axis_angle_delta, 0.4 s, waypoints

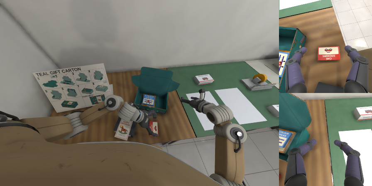R 476 -213 134, 71 21 -67, 27 -96 -3, 49, tips 0 -34 146, 0 32 146. L 274 -35 88, 15 -63 -76, -98 -20 -3, 108, tips 0 63 146, 0 -62 147. Base. Head 14 55. Camera 86 17 657, 55 14 -82, 24 -97 0

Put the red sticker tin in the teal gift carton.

right position: 0.0 0.0 0.0; thumb: 0.0 0.0 0.0; index: 0.0 0.0 0.0
left position: -0.9 0.4 -2.5; rotation: 0.31 0.93 -0.21 2.5; gripper: 10.8; thumb: 0.0 -0.2 0.0; index: 0.0 0.1 0.0
base: 0.0 0.0 0.0
